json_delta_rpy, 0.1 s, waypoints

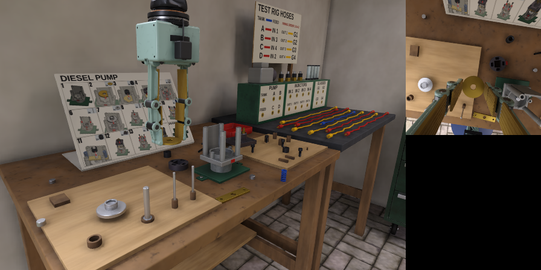R 639 87 128, 1 2 -100, 3 -100 -2, 57. Camera 141 435 283, 71 -65 -26, -68 -74 1

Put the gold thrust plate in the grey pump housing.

{"arm": {"position": {"x": -17.5, "y": -85.8, "z": 31.5}, "rotation": {"roll": -1.0, "pitch": 0.9, "yaw": -0.1}, "grip": 0.27}}
